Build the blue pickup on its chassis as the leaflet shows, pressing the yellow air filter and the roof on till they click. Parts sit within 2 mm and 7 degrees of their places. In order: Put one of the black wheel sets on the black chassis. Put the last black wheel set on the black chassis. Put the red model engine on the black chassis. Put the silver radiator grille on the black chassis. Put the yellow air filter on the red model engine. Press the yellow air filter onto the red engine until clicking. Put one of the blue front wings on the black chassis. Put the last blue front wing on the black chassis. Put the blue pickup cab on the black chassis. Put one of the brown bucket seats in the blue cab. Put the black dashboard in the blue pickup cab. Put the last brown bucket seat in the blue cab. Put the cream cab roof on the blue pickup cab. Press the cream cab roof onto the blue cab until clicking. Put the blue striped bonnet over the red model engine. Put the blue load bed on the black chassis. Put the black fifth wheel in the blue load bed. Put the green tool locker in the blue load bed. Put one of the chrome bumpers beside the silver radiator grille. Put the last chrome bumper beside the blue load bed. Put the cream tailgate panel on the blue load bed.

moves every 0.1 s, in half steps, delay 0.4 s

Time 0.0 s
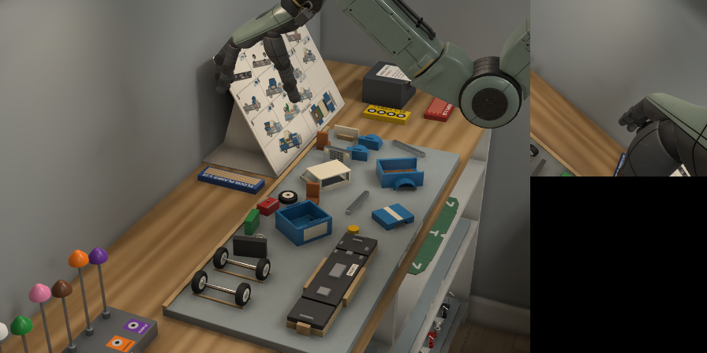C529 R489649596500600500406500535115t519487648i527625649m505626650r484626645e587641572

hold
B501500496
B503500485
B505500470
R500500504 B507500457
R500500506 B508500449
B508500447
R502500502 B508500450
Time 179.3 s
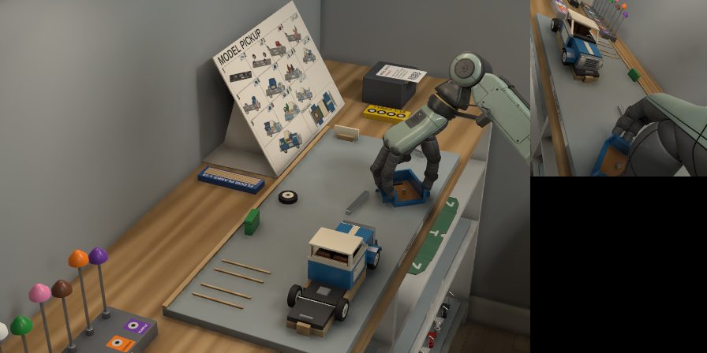C529 R564715621500600500402500478062t519513649i531594650m508595650r487549572e639687567

R476450457500508500500
R465456434500512500500
R455464420500516500500
R452468416500518500500
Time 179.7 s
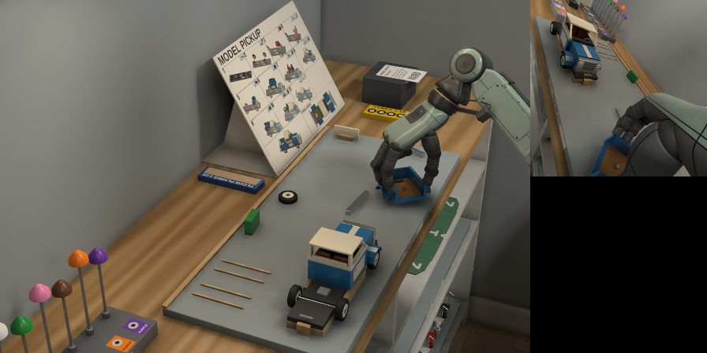C529 R564711621500600500402500478062t519513649i530594650m508595650r486550569e639687568

R455470420500516502500
R457470424500516502500
R457470424498516502500
R455470424498514502500
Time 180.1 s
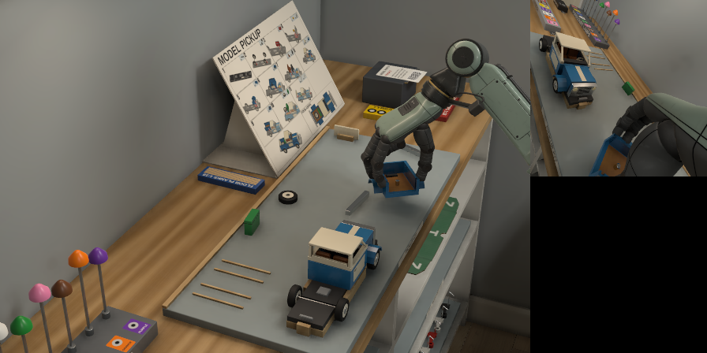C529 R556702607501600500401501487062t519513649i530594650m508595650r486551567e640687566

R455472424500514502500
R457472422500516502500
R457470422498516500500
R455470422498516500500
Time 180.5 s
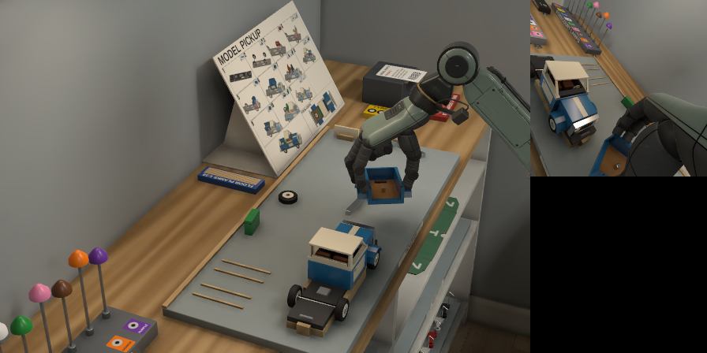C529 R546695590500600500400500500062t519513649i530594650m508595650r486551567e641687566

R451468418500516502500
R450468412500516502500
R448466406498518500500
R444464400498520500500
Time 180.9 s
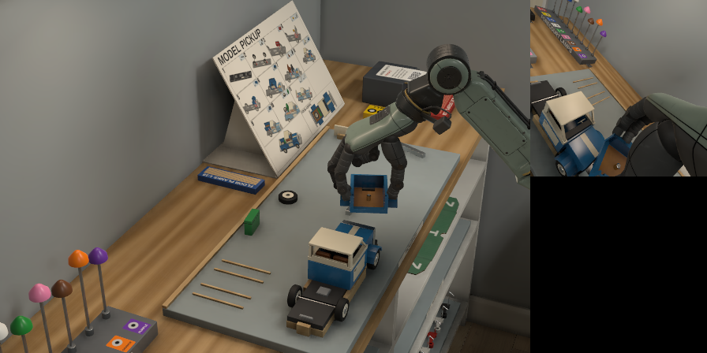C529 R537689573500600500401500512062t519513649i530594650m508595650r486551567e633687567

R440470395500520500500
R440480395500520500500
R448500408500518502500
R461524428500514502500
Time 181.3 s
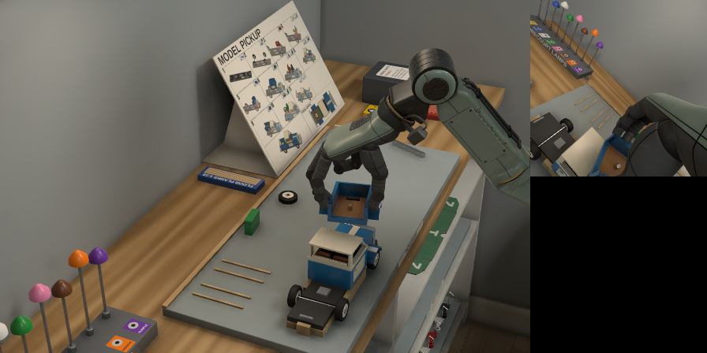C529 R526682554500600500403500525062t519513649i530594650m508595650r486551567e618684562

R478556457500508502500
R489578482498504502500
R498584498
R502576504
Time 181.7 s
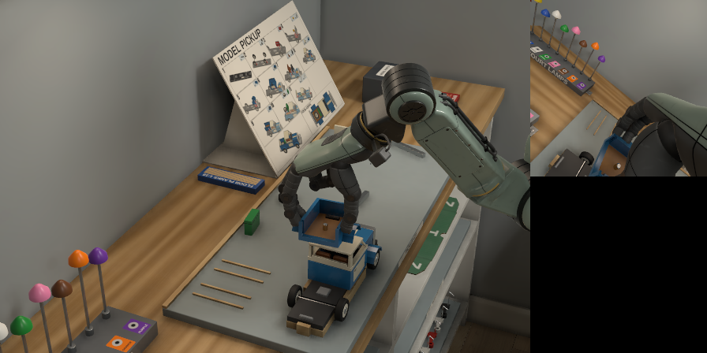C529 R513679531500600500408500540062t519513649i530594650m508595650r486551567e602678549

R502564504
R502550504
R502526502t500527496i500486498m500487496
hold
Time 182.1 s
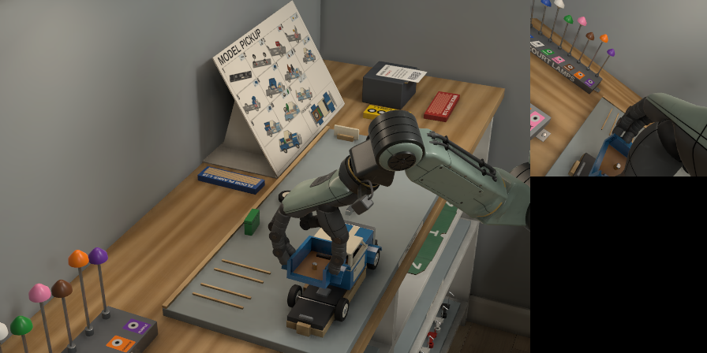C529 R510693525499600500410499544062t519513649i530594650m508595650r486551567e606679548

hold
hold
hold
R502500502504502498500
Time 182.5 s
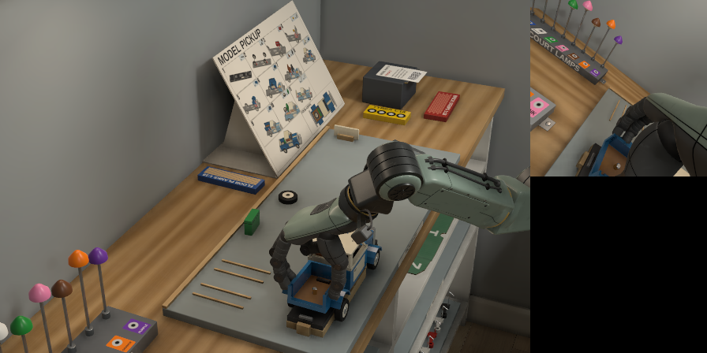C529 R510705525499600500410499544062t519513649i531594650m508595650r486551567e610681551

R502502504508502496500
R502502504508502496500
R502502502
R502506500
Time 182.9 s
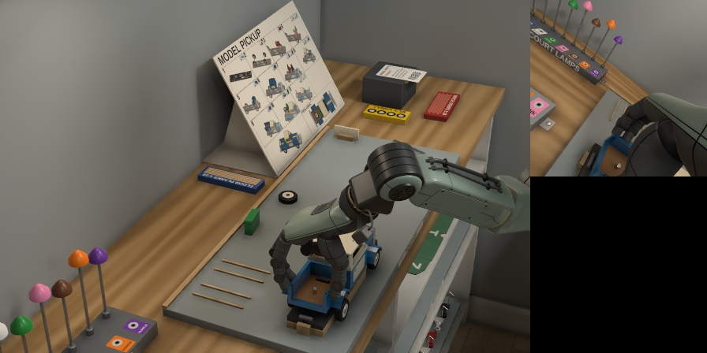C529 R510704525499600499410499544062t518513649i532594650m508595650r486551567e610681551

R502508500
R502508500t503527496i498486498m499486496
R500508500
R500508500
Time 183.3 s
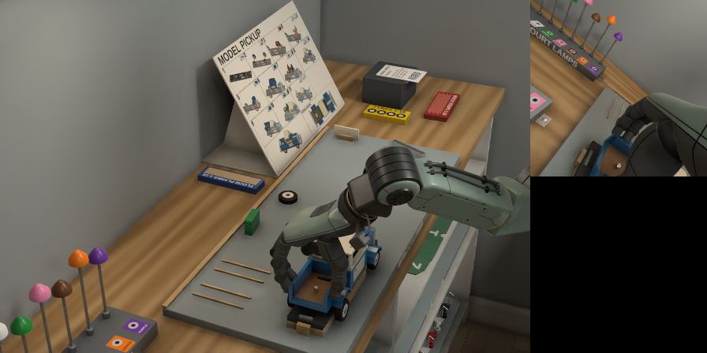C529 R510705526501600504411499546062t518513649i532594650m508595650r486551567e610681550

R500508500
R500506500
R502506500
hold
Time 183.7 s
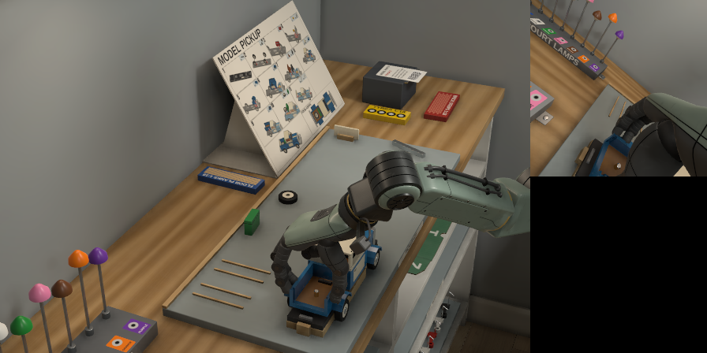C529 R510707526501600504411499545062t519513649i531594650m508595649r486551567e610681550

hold
R500502500t500519498i499490499m500491498
Rt500506500i500497500m500497500
Rt500499500i500501500m500501500
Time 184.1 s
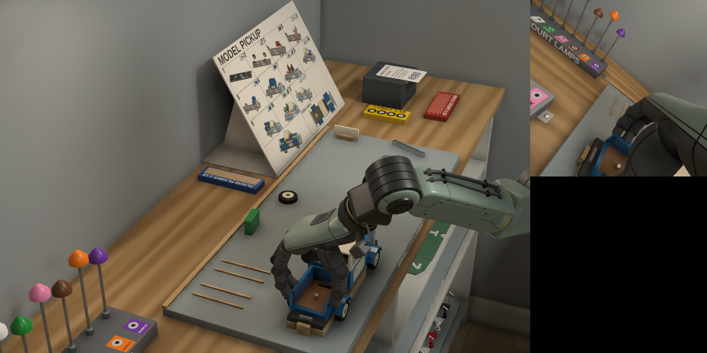C529 R510709526501600504411499545062t520513649i531594650m508594649r486551567e611681551

hold
Rt500499500i500501500
Ri500501500m500501500
Rt500497500i500503500m500503500
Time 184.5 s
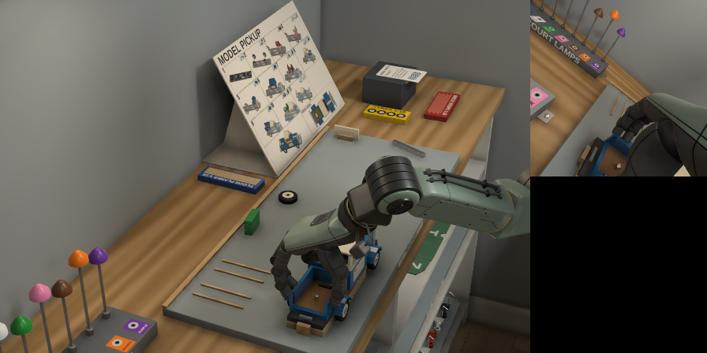C529 R510709526501600504411499545065t519511649i531596650m508596650r486551567e611681551

Rt501494500i500508500m500509500r500499504
Rr500499506
Rt500498500m500505500r500499508
R500492500t500501500r500499507
R500470500r500499506
R500454500t500502500r500499504
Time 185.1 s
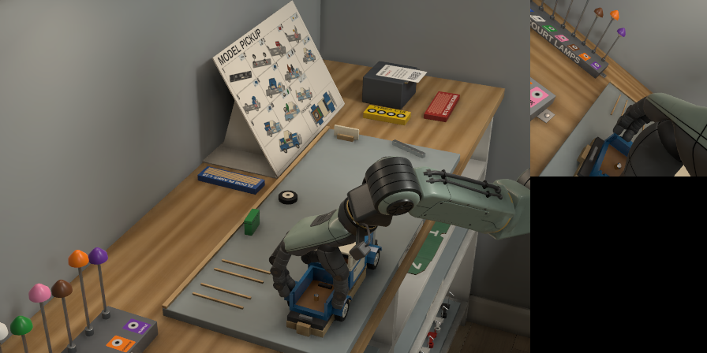C529 R510709526501600504411499545075t520507649i531601650m508602650r487551569e611681551

R500468502
R500490502
hold
hold
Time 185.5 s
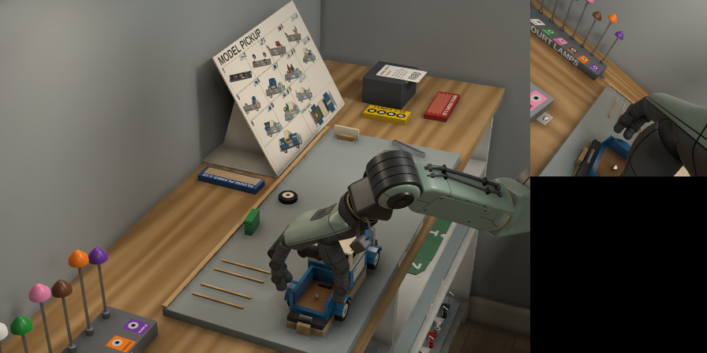C529 R510705526501600504411499545079t520507649i531604650m508605650r487549578e610681550

R500478506500498500500t500502500i500498500m500498500
R499454518500494500500t500506500i500495500m500494500
R496450550500482500500t500509500i500491500m500491500
R495458582498470500500t500511500i500489500m500489500
R494474600498464500500t500502500i500499500m500499500
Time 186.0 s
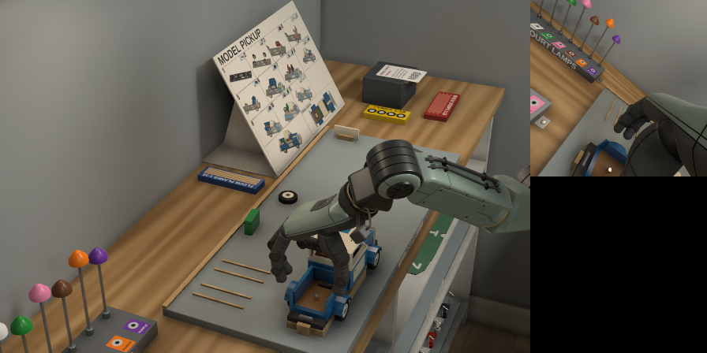C529 R510702526501600504411499545078t520508649i531604650m508605650r487549579e609681550

R494492606500462500500i500499500m500500501
R492504606500462500500t499500500i500498500m500498500
R492508604498462500500t500504500i500495500m500495500
R492512604498462500500
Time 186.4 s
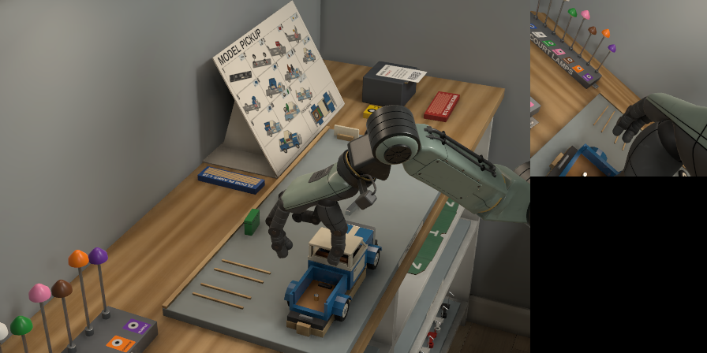C529 R509693536500600504406499533061t520516649i531596650m508596650r487549579e608681554

R492512606500462500500
R491512608500462500500t500512499i499494499m500494499r500500498
R491512610500460500500t500502500i500499500m500499500r500500501
R491514614500458500500i500501500
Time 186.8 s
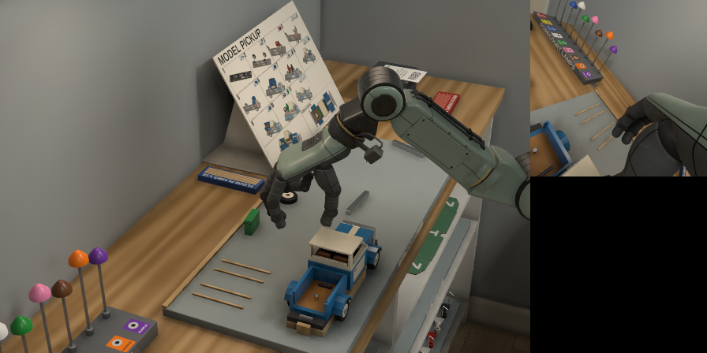C529 R508692559500600502400500504057t519517649i531593650m508593650r487549579e610682564

R491514616498458498500
R491514614498460498500
R491518612500460500500
R492526604500462500500
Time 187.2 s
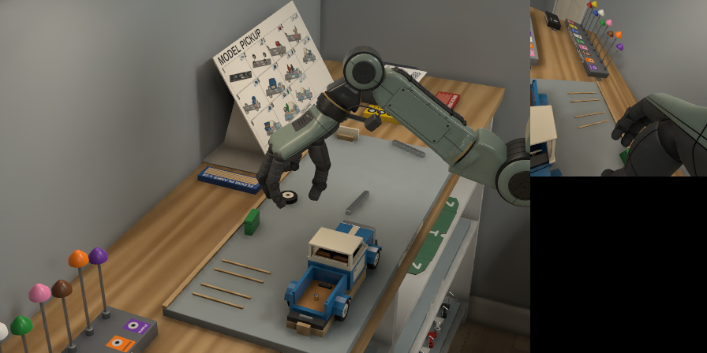C529 R506695583499600501403500474044t520526648i530588650m508588649r487549578e606680575

R494540590500466500500
R495550568502474500500
R496554538502486500500
R499544512
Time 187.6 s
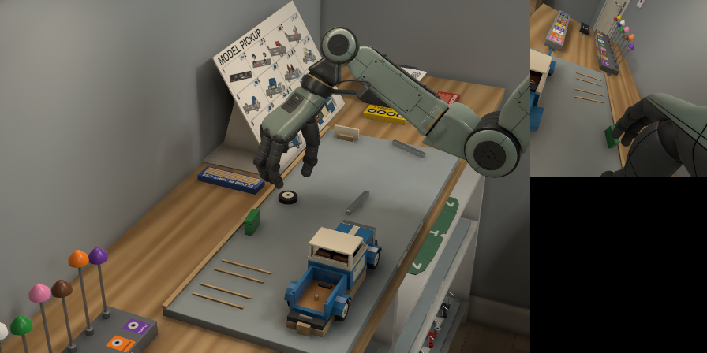C529 R504699608500600500416500445050t520522649i531591650m508591650r487549580e596673590

R502522502
hold
R500500500
hold
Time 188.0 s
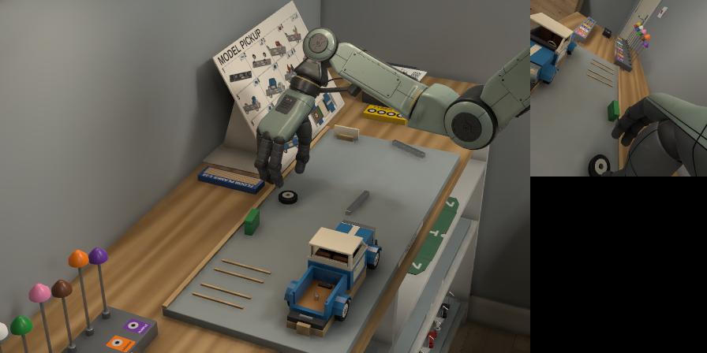C529 R502709623500600499429500430050t520522649i531591650m508591650r487549580e590667601

R500506498
R500522498
R500536498
R500538500
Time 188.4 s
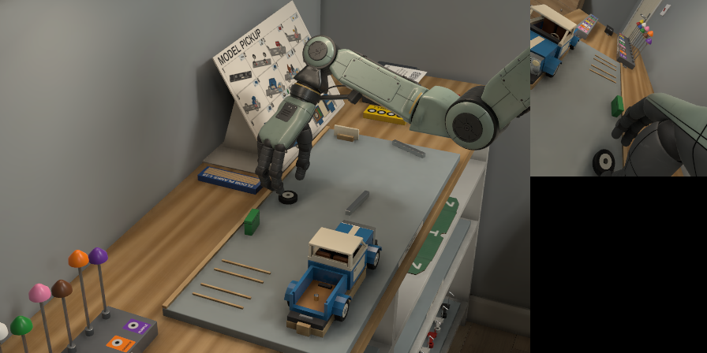C529 R503712624500600500429500430050t520522649i531591650m508591650r487549580e591667600

R500528500
R500514500502502500500
hold
hold
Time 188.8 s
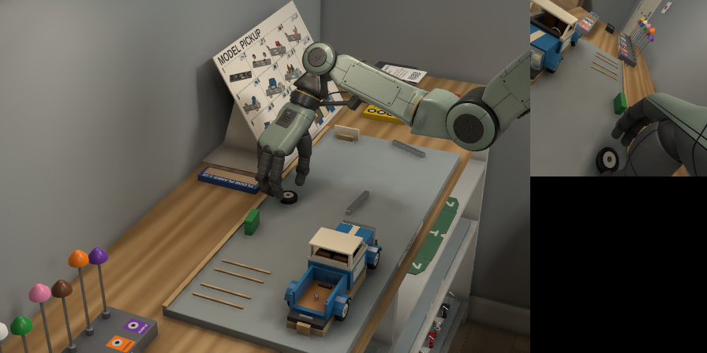C529 R503716623500600500429500430050t520522649i531591650m508591650r487549580e591667600

R500500500t500503500i500497500m500497500
Rt500505500i500495500m500495500
hold
Rt500504500i500495500m500495500
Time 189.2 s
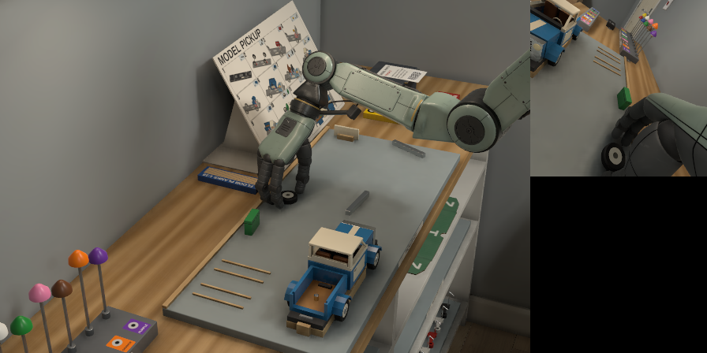C529 R503720623500600501428501430050t520522649i531591650m508591650r487549580e591668599

Rt500504500i500495500m500495500
Rt500504500i500495500m500495500
Rt499504500i500495500m500495500
Rt499500500i500495500m500499500
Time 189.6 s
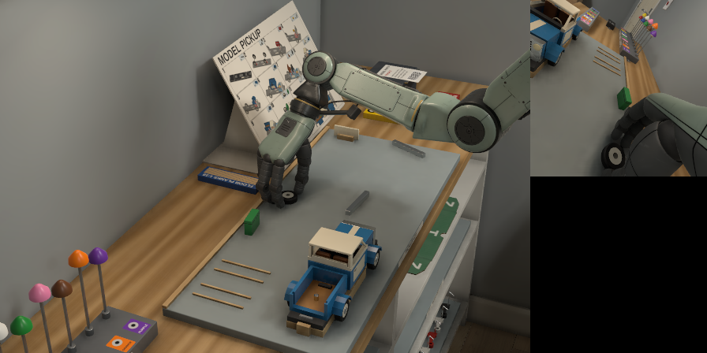C529 R503720623500600501428501431042t520525649i531587650m508586650r487549580e591668599

Ri500494500m500501500
R500498500t500505499i500498499m500498499r500500499
Rt501511498i499497499m500495499r500500497
Rt502513498r500500496
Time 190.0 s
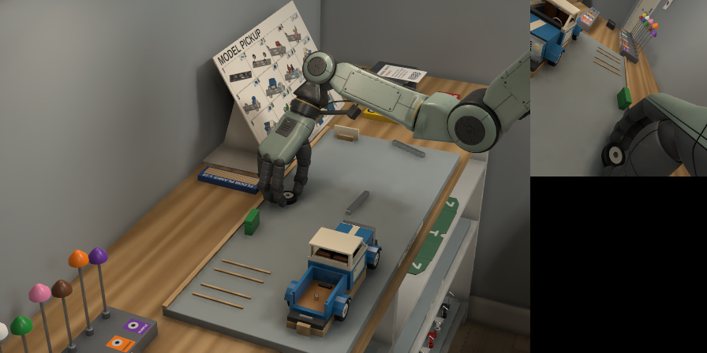C529 R503720623500600501428501431035t520528649i531583650m508582650r487549580e591668599

Rt501509498m500496499
Rt501509498i499496499m500495498r500500497
Rr500500497
Rr500500497
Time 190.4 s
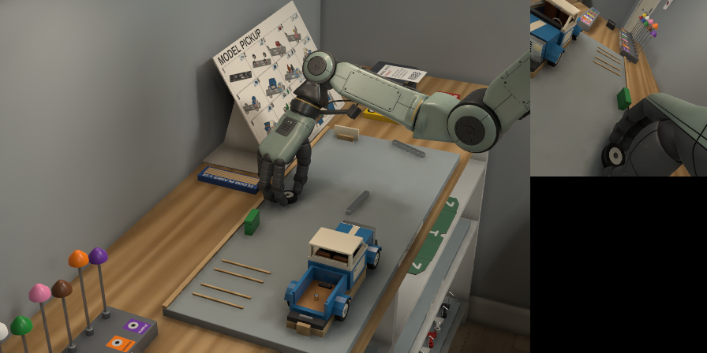C529 R503720623500600501428501431033t519529649i531581650m508581650r487549578e591668599

Rr500500497
R500496500t500510498i500495499r500501497
R500482498r500501497
R500466490500498500500r500501497
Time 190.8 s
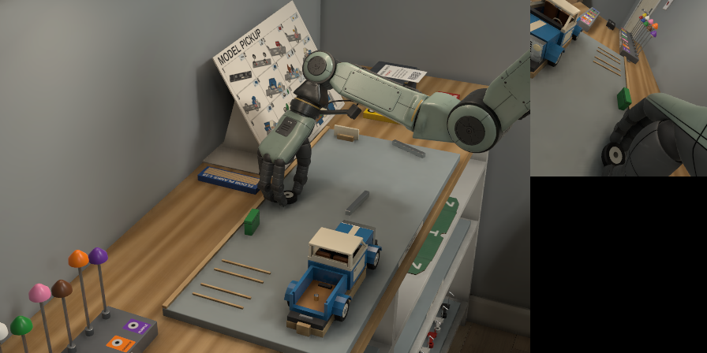C529 R503720623500600501428501430032t520530649i530581650m508581650r487549575e591668599

R504448464t500511498r500501497
R507440436500496500500
R510444408500494500500m500495498r500501498
R513454392498494498500t501513497i499494498m500494498r500501499
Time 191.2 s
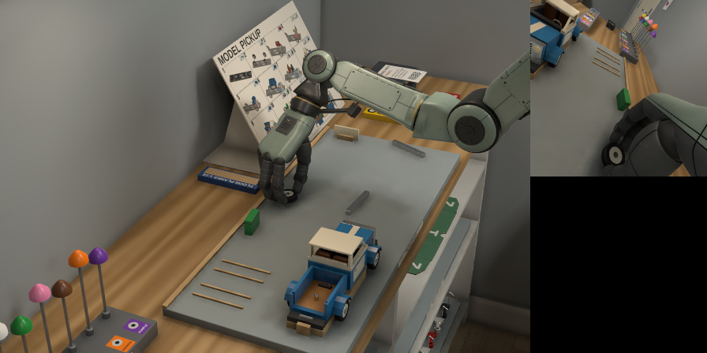C529 R503718623500600501428501430032t520530649i531581650m508581650r487550571e591668599

R513464384498494498500
R511470382498494498500
R511472382498494498500i499494499
R513472382498492500500
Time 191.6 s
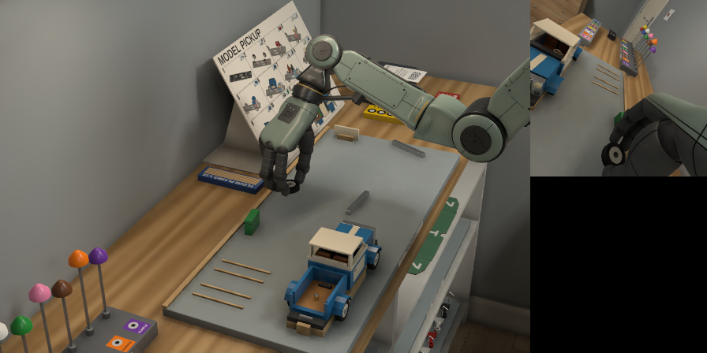C529 R504706611499600501430501428032t520530649i531581650m508581650r487551568e593671593

R513472382498492500500
R513472382498494498500
R511474382498494500500
R513478382498494500500
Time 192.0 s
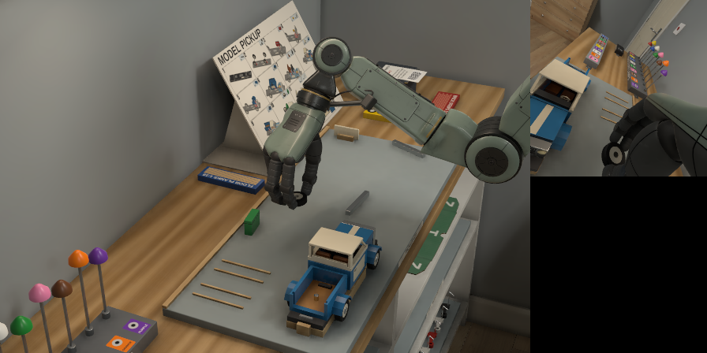C529 R507699585501600501433501425032t520530649i531581650m508581650r487551567e596675583

R513486382498494500500
R511498386498494500500
R510518406498494500500
R507538432500496500500
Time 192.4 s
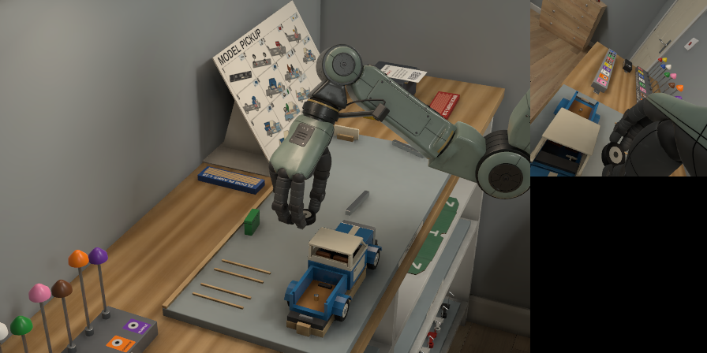C529 R509693559500600501437501422032t520530649i531581650m508581650r487551567e598677573

R506554462
R503560486498498500500
R500556498
R500548502
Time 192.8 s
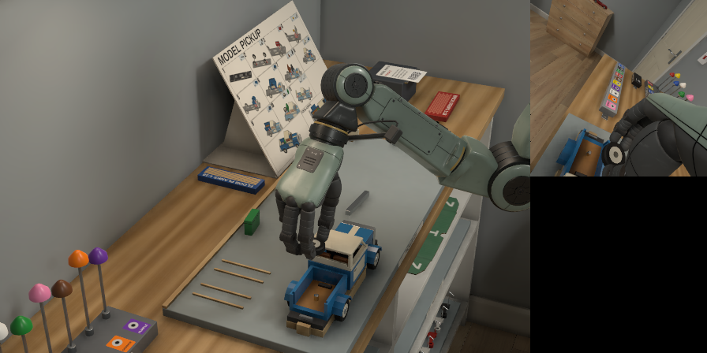C529 R512692535501600501441501419032t520530649i531581650m508581650r487551567e599678564

R500526502
hold
R500500500
hold
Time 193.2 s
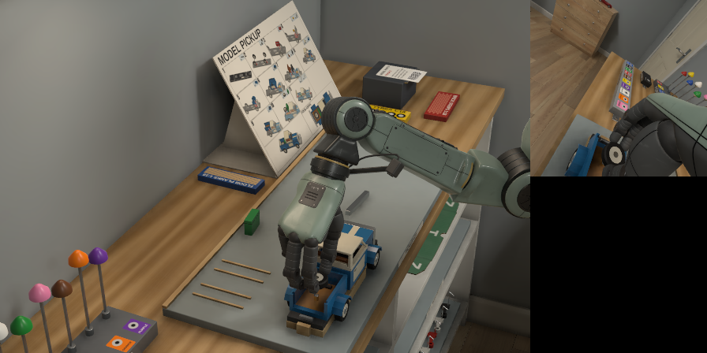C529 R513705530501600501442502419032t520530649i531581650m508581650r487551567e604680563

hold
R502504500500502502500
R502506500500502504500
R502506500
R500504500
